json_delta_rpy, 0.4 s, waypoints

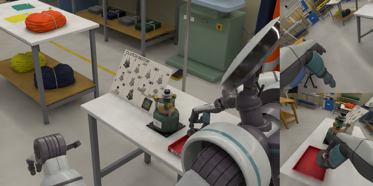R 561 -366 865, -1 34 -94, 100 0 -1, 13, tips 22 36 153, 24 81 154, 9 56 78. L 635 436 1001, 0 0 -100, -100 0 0, 119, tips 21 14 152, 30 -130 154, 6 -130 154. Base. Camera -319 856 1924, 63 -60 -49, -69 -73 0

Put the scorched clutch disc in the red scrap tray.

{"right": {"position": {"x": -1.7, "y": 55.0, "z": -26.6}, "rotation": {"roll": 0.5, "pitch": 0.0, "yaw": -0.1}, "grip": 0.00, "thumb": {"thumb_x": 1.8, "thumb_y": 16.8, "thumb_z": -4.6}, "index": {"index_x": 2.2, "index_y": -16.3, "index_z": -4.7}, "middle": {"middle_x": 0.0, "middle_y": 0.0, "middle_z": -0.1}}, "left": {"position": {"x": 0.1, "y": 0.0, "z": -0.1}, "rotation": {"roll": -0.1, "pitch": 0.0, "yaw": 0.0}}, "base": {"forward": -0.1, "left": 0.0, "turn_left": 0.0}}
